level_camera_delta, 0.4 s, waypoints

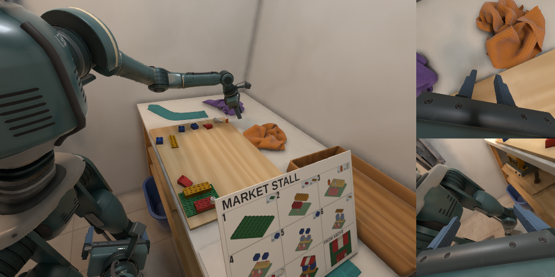R -199 510 282, -42 42 80, 89 35 28, 110. L 200 456 905, 48 88 7, -17 17 -97, 36. Base. Camera 1361, 5 57 82, 100 -8 0

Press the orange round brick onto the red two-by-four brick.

R500500500 L446528564480457500500 B500500500
